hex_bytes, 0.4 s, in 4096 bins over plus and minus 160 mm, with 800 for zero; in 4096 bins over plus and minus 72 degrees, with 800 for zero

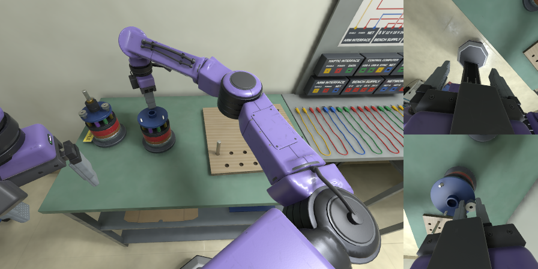R -192 416 528, -1 100 0, -42 0 91, 25. L -239 285 120, 0 100 0, 82 0 57, 94. Base. Head -34 49. Camera 591, 0 75 66, 100 0 0

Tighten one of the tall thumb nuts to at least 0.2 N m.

7FD7F58027F980AD94DB9800800800800800800000800800800800800
